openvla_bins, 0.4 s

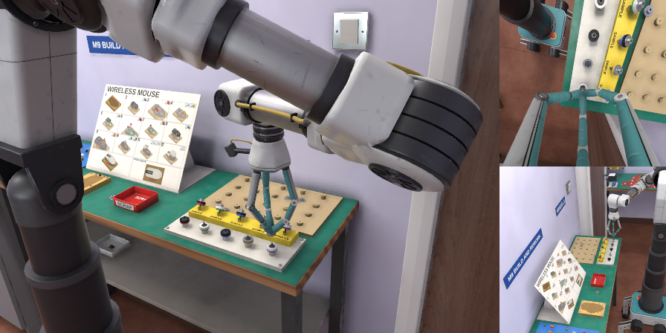R 47 129 857, 5 91 40, 77 -29 57, 0, tips 0 -6 199, 6 4 199, -4 3 199. Camera 545, -5 -91 -40

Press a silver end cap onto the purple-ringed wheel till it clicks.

130 141 134 128 128 128 2 128 128 128 128 128 128 128 128 128
